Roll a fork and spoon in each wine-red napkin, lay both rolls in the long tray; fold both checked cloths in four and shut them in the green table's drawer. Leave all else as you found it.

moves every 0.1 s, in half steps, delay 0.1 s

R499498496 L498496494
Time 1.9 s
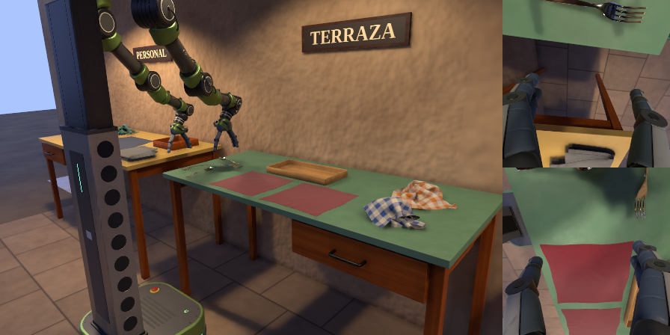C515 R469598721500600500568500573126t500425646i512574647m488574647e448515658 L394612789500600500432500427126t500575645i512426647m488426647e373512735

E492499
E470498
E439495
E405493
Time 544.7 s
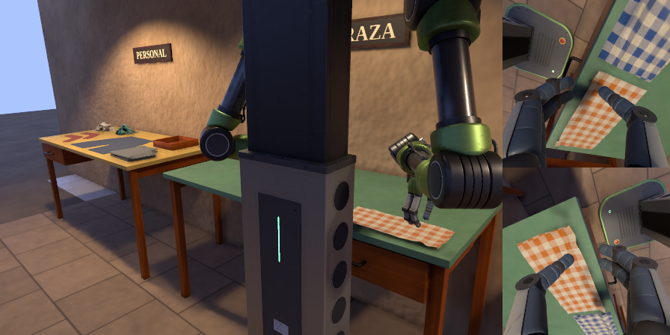C515 R627611502506600507415508448036t500473645i512526647m488526646e599550405 L574611554506600506540492591036t500527646i512474646m488474646e479552523

R515500508501508504500 L505496506500502500500
R527502513503516509500 L511492509500504500500
R538502519504522513500 L517488515501506499500
R550504524505530517500 L522484518501508499500
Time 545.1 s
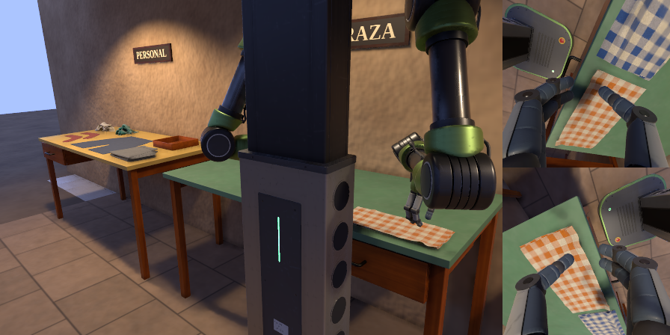C515 R629611504503600507412506453036t500473645i512526647m488526646e596551407 L575610555506600506541492591036t500527646i512474646m488474646e480553522

R561504530505534520500 L528480521500508497500
R567504533506538521500 L532478522500508497500
R571504535508540523500 L533478524501510499500
R571504535508542523500 L532478525501510499500
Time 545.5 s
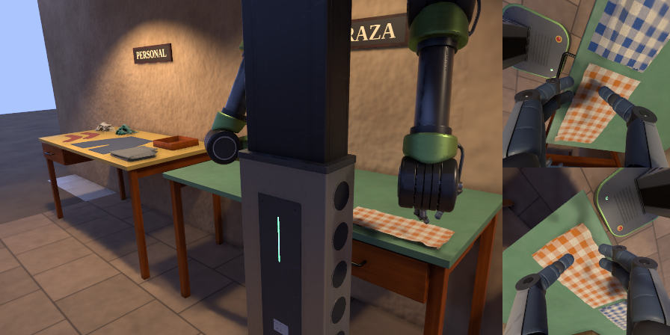C515 R639612509494599511404497471036t500473645i512526647m488526646e589556418 L580607558508599506545491589036t500527646i512474646m488474646e483554520

R571504535508542523500 L532478525501510499500
R571504535506542524500 L532478525501510499500
R571504535506540524500 L532478525503510497500
R571506535506540524500 L530478523503510497500
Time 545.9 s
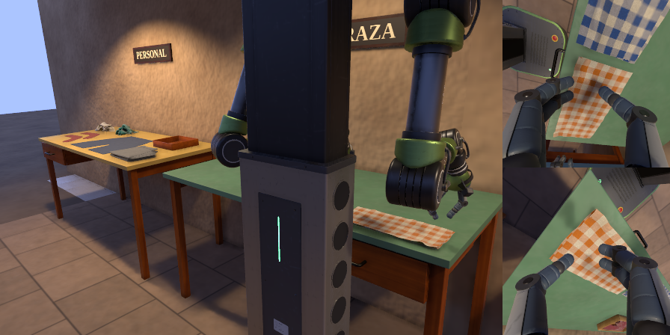C515 R650613515483597518401484493036t500473645i512526647m488526646e590561433 L585604563509599507550490586036t500527646i512474646m488474646e489557518

R571506535508540523500 L530478523500510497500
R570504533508542523500 L530478523500510497500
R570504533508542523500 L530478523500510497500
R570504533508542523500 L532478522501510499500
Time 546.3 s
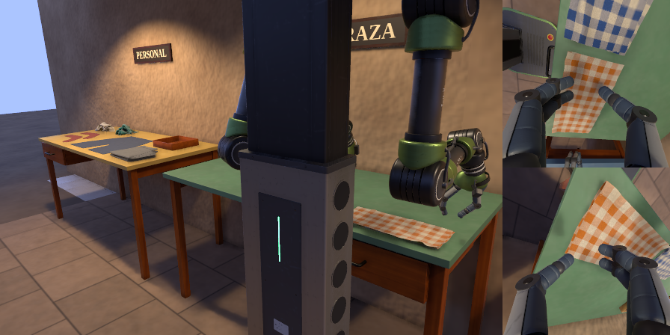C515 R661614521476593527405471514036t500473645i512526647m488526646e597563446 L591600567510599507555489583036t500527646i512474646m488474646e494559518

R570504533508540523500 L530478523501510499500
R568504532506540524500 L530478523503510497500
R567504533506540524500 L530478523502510496500
R567504533505542523500 L530476523503510497500
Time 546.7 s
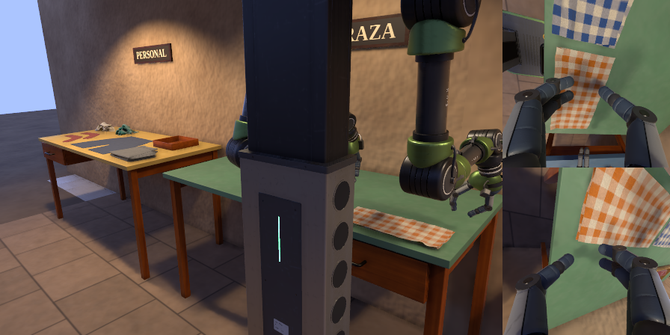C515 R673615526470588537416458534036t500473645i512526647m488526646e607564456 L596597571512599507559487580036t500527646i512474646m488474646e500561519

R567506533506542521500 L532476522501512499500
R567504533508542523500 L530476523501512499500
R567506533508542523500 L530478523500510497500
R567504533508542523500 L530478523500510497500
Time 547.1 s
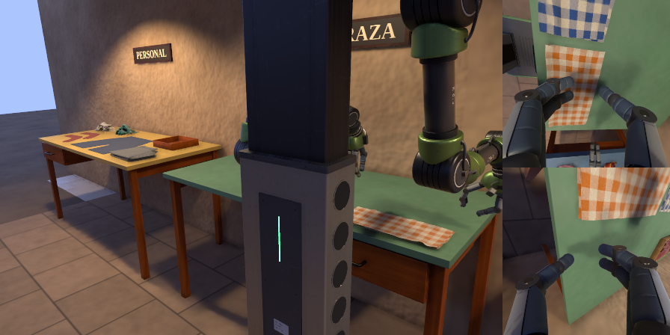C515 R684616532469582547432446550036t500473645i512526647m488526646e618562463 L601593575513599507564486576036t500527646i512474646m488474646e507562521

R567504533508540523500 L530476523500510497500
R567504533508540523500 L530476523501510499500
R566504532508540523500 L529478522503510497500
R560504529505538520500 L528480521503508497500
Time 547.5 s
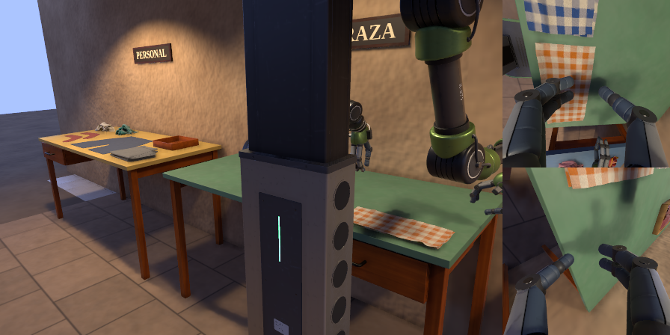C515 R695617538470576558453436560036t500473645i512526647m488526646e629559469 L606590579515599506568485572036t500527646i512474646m488474646e513563523

R552502525505532517500 L522482518501508499500
R538500519504524513500 L518484513
R527500513504518510500 L511490509500504500500
L504494504
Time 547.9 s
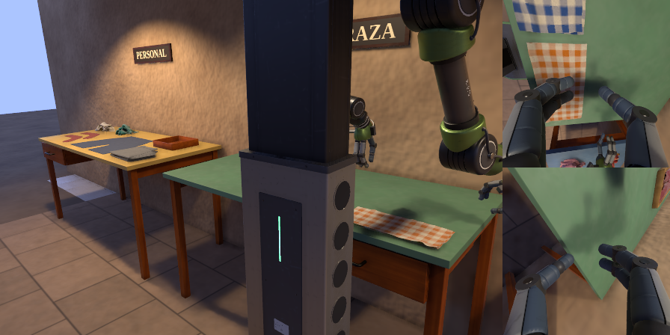C515 R703617543473571565471430565036t500473645i512526647m488526646e639555474 L610587581515599506571484569036t500527646i512474646m488474646e518564525

L501496501500502497500
R500498500 L497498500
hold
L497500500500500500500
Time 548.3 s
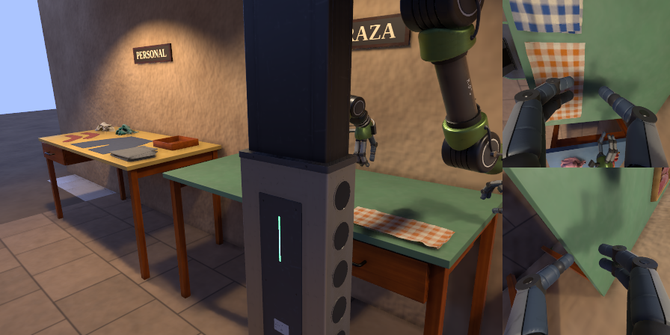C515 R705617543474570566474429565036t500473645i512526647m488526646e641554474 L611586582517598506571484568036t500527646i512474646m488474646e519564526

hold
hold
hold
R497496500
R496496498
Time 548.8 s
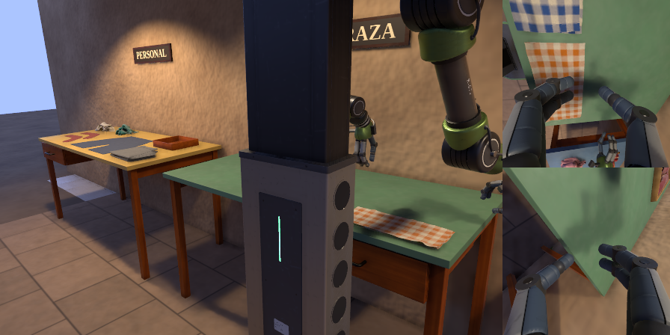C515 R705617543474570566474429565036t500473645i512526647m488526646e641554474 L611587582516598506571484568036t500527646i512474646m488474646e519564526

hold
hold
hold
hold
B499503498
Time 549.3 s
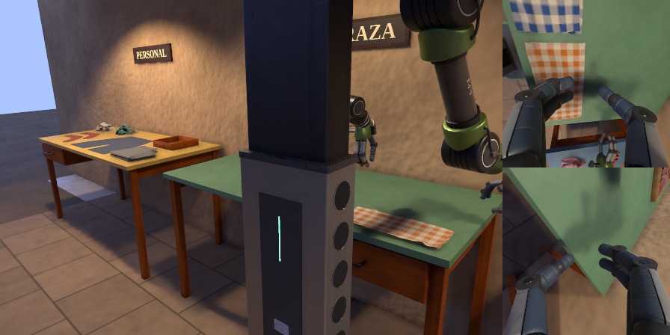C515 R705617543474570566474429565036t500473645i512526647m488526646e640554474 L611587582516598506571484568036t500527646i512474646m488474646e519564526

B497508493
B495514488
B493520483
B492525478
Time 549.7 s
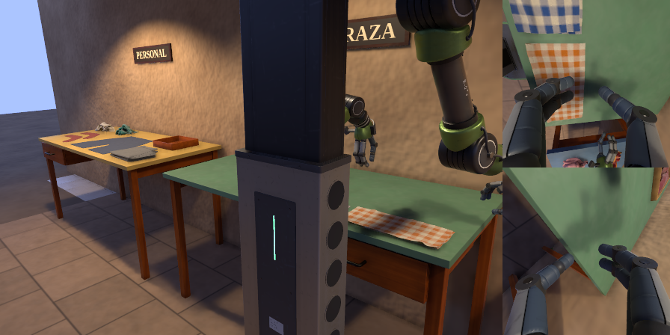C515 R703617541476570567476429566036t500473645i512526647m488526646e638554474 L610587582516599506573484566036t500527646i512474646m488474646e517564528

B490531473
B488536468
B487542464
B486546460
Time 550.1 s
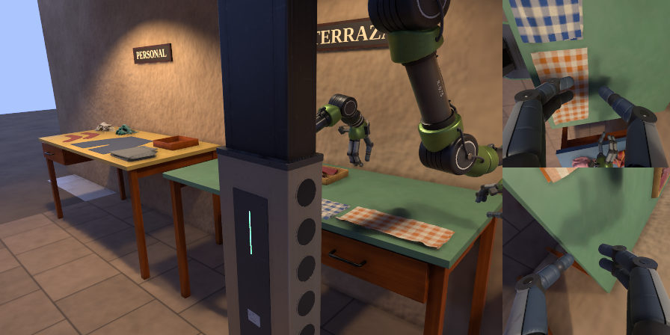C515 R695617535481570569481429568036t500473645i512526647m488526646e626554473 L606587583517598505578484560036t500527646i512474646m488474646e509564536

B485551456
B483555452
B482559448
B481562446
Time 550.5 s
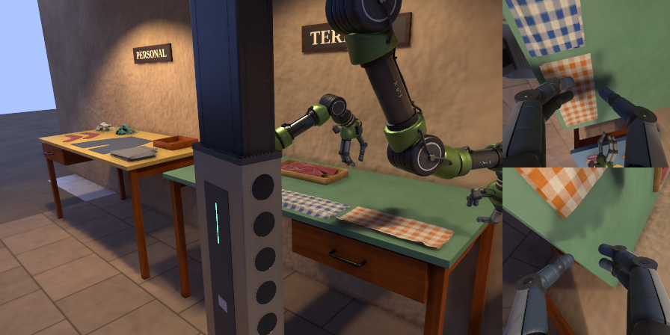C515 R681617526490570570490429570036t500473645i512526647m488526646e606554474 L599587585517598502585484550036t500527646i512474646m488474646e498564550

B481565443
B480568441
B480571439
B479573437
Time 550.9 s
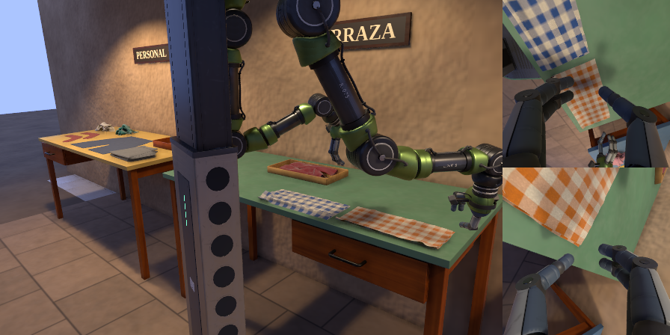C515 R663617517502570571502429570036t500473645i512526647m488526646e580554478 L592587589517598500592484535036t500527646i512474646m488474646e486564571

B479574436
B478574435
B478575436
B478575435
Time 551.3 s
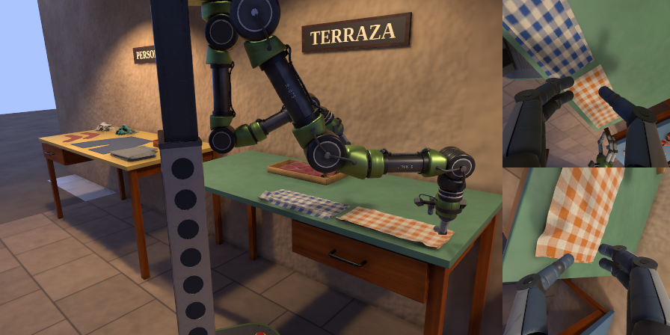C515 R640617511515570569515429569036t500473645i512526647m488526646e552554488 L584587596517598496597484517036t500527646i512474646m488474646e477564596

B479574436
B479572437
B480571438
B480569440
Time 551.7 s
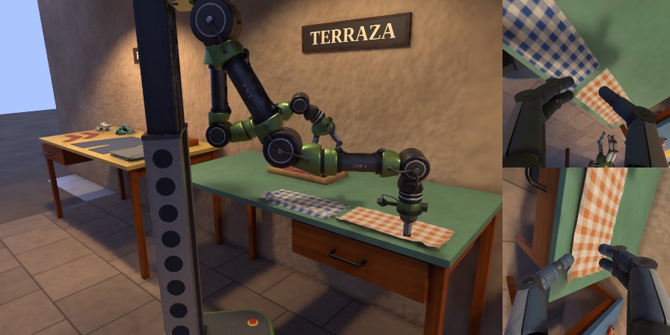C515 R618617510528570566527429565036t500473645i512526647m488526646e527554503 L578587603516598493599484499036t500527646i512474646m488474646e473564623

B481567442
B481564445
B482561447
B482557450
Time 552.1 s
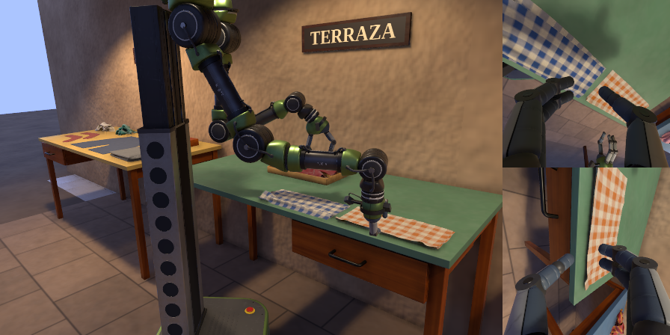C515 R598617512538570560537429560036t500473645i512526647m488526646e506554521 L573587611515598491597484483036t500527646i512474646m488474646e473564648

B484552454
B485548458
B487543462
B488538466
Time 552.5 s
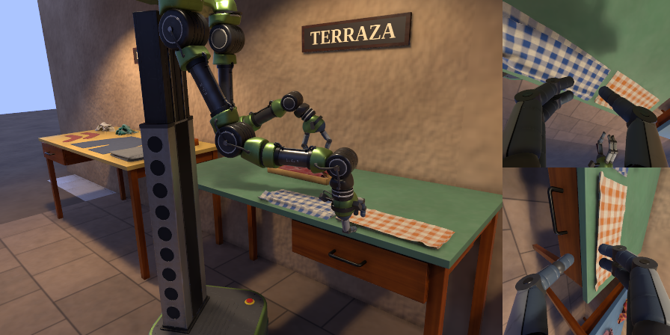C515 R582617516545570555545429554036t500473645i512526647m488526646e492554537 L571587617513598489594484471036t500527646i512474646m488474646e477564668

B489533471
B490528476
B492522481
B495516486
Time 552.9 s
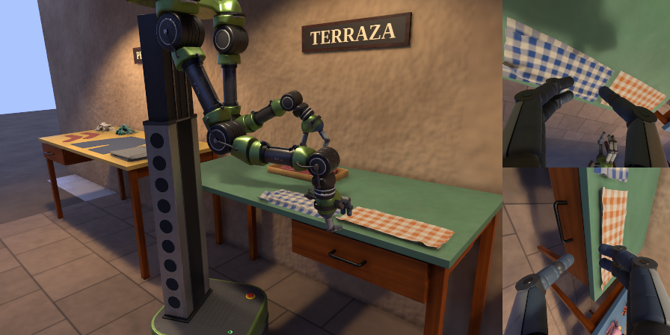C515 R573617520550570551549429551036t500473645i512526647m488526646e484554548 L569587621512598488592484463036t500527646i512474646m488474646e480564680

B497510491
hold
hold
hold
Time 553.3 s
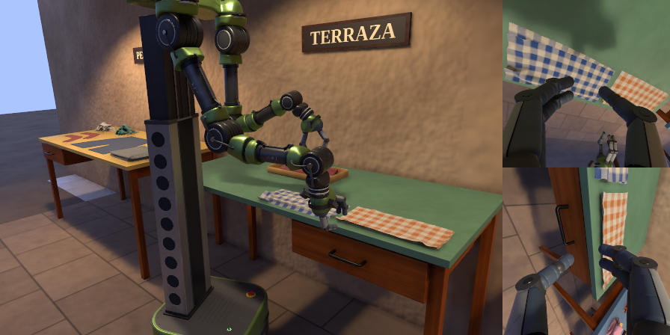C515 R570617521551570550550429550036t500473645i512526647m488526646e482554552 L569587622512598487591484461036t500527646i512474646m488474646e482564684

hold
hold
hold
hold
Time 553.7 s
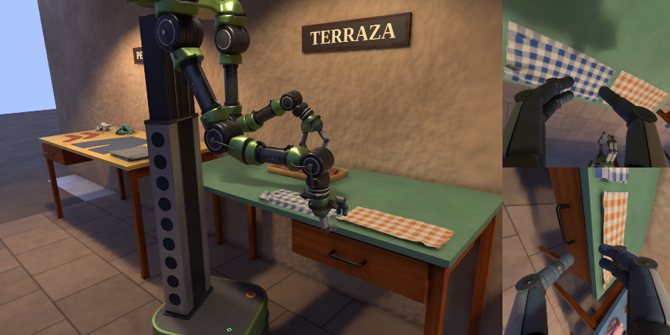C515 R570617520551570550550429549036t500473645i512526647m488526646e482554552 L569587621512598488591484461036t500527646i512474646m488474646e481564684

hold
hold
hold
R498506501e502506499 L498506501e502508499
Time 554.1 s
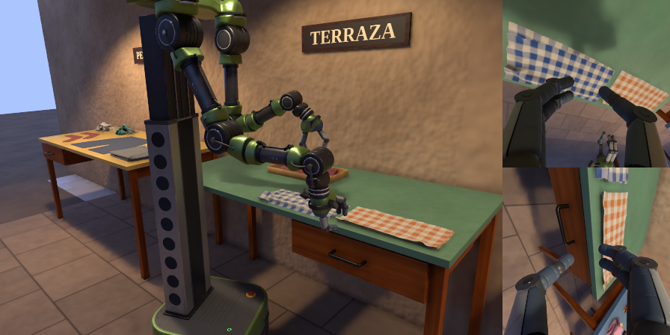C515 R570617520551570550550429550036t500473645i512526647m488526646e482554552 L569587622512598487591484461036t500527646i512474646m488474646e481564684

R499518503e502520499 L499520503e502520499
R499536503e502536499 L499538503e502538499
R499554503e502548499 L499554503e500550500
R498564501e503554497 L498564501e498556501
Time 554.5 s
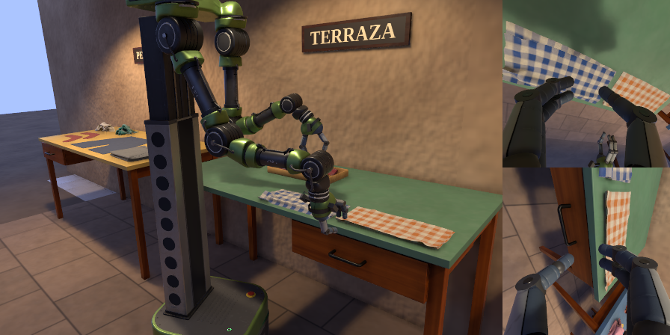C515 R570621520551570550550429550036t500473645i512526647m488526646e482557552 L569590622512598487591484461036t500527646i512474646m488474646e481566684

R498566501e503556497 L498566501e498556501
R498560501e502554499 L498560501e500556500
R498554501e502554499 L498554501e502556499
R498552501e502554499 L499552503e502556499
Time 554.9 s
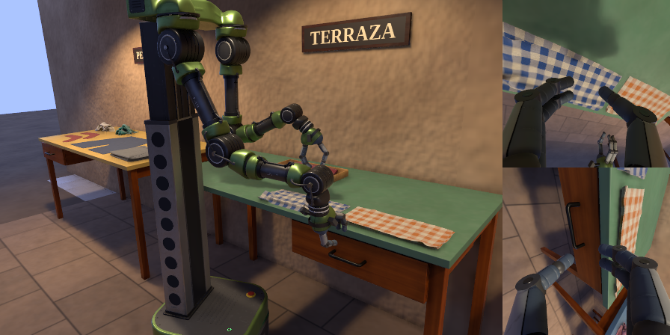C515 R570632520551570550550429549036t500473645i512526647m488526646e482565552 L569601622512598488591484461036t500527646i512474646m488474646e481575685

R498550501e502554499 L499552503e502556499
R499552503e502554499 L499554503e502556499
R499550503e502554499 L498552501e502556499
R499544503e500556500 L498544501e505556496
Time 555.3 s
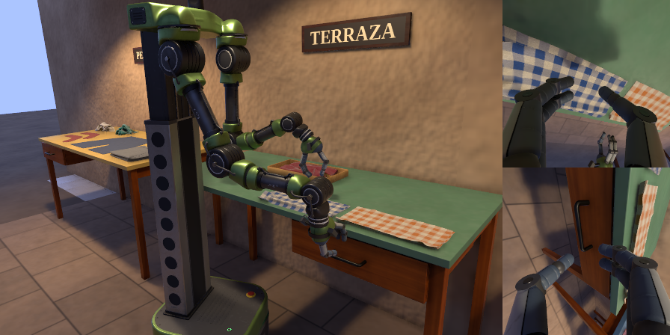C515 R570640520551570550550429550036t500473645i512526647m488526646e482574552 L569610622512598487591484461036t500527646i512474646m488474646e481584685

R498528501e500542500 L498528501e505544496
hold
R498502501
hold
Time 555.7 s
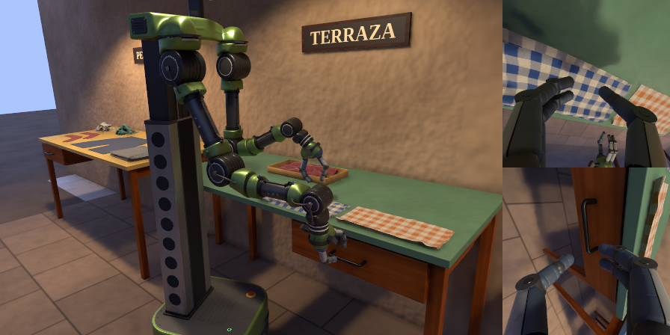C515 R570645520551570550550429550036t500473645i512526647m488526646e482582552 L569614622512598487591484461036t500527646i512474646m488474646e481592684

hold
R502504506
R504508511
R508518523
R510526533500498500500
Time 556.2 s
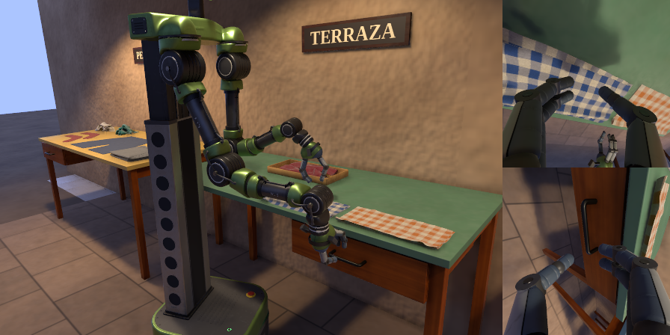C515 R571646521551570550550429550036t500473645i512526647m488526646e482582552 L569615622512598487591484461036t500527646i512474646m488474646e481592684

R513534540
R517536545
R517538545
R515534541498498501500
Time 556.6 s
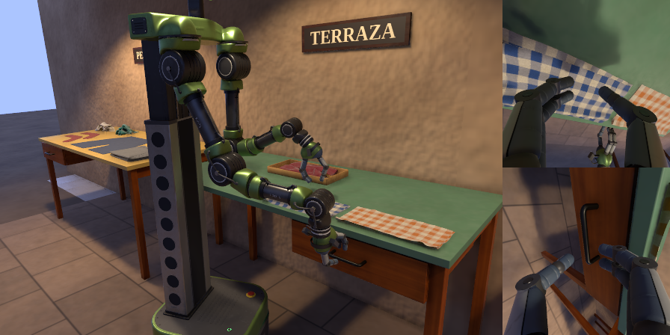C515 R573651527550570550550429550036t500473645i512526647m488526646e483582554 L569615622512598488591484461036t500527646i512474646m488474646e481592684

R512528534
R509518524
R504510516500500500500
R500504506
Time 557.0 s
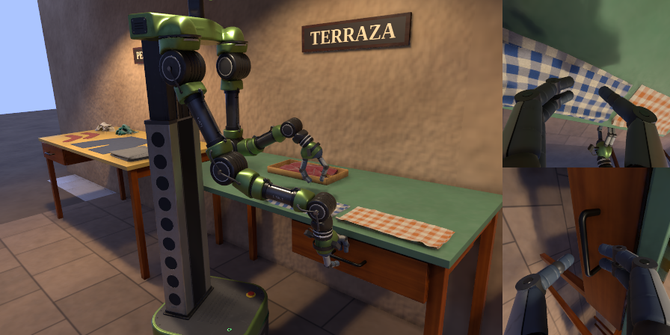C515 R575656533550571550549429551036t500473645i512526647m488526646e484582556 L569615622512598487591484461036t500527646i512474646m488474646e481592684

hold
hold
hold
R501502504
R505506507
